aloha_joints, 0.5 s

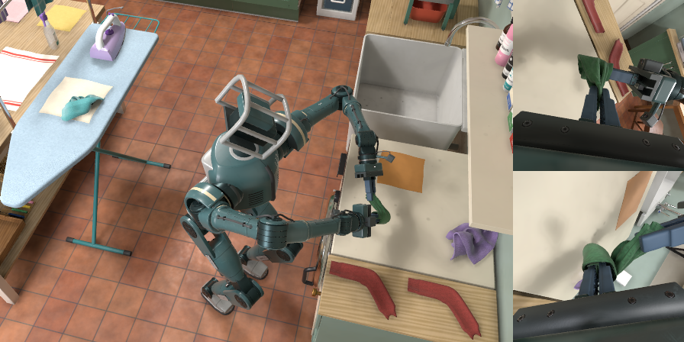R joints 121 4 -127 93 0 0 174, 492 173 950, 30 80 -52, -47 60 65, 4. L joints 56 82 -42 130 94 -50 41, 437 215 983, 56 -57 -60, -28 -81 51, 7. Torso joints 281. Base. Camera 739 -856 2458, -37 49 -79, 79 61 0
[0.972, 1.423, -0.738, 2.269, 1.636, -0.877, 0.723, 0.06, 2.111, 0.063, -2.217, 1.630, 0.008, 0.005, 3.028, 0.04, 0.281, 0.000, 0.000, 0.000]

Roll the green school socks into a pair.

[0.971, 1.421, -0.739, 2.269, 1.634, -0.877, 0.725, 0.06, 2.114, 0.058, -2.218, 1.630, 0.018, 0.003, 3.031, 0.04, 0.281, 0.000, 0.000, 0.000]
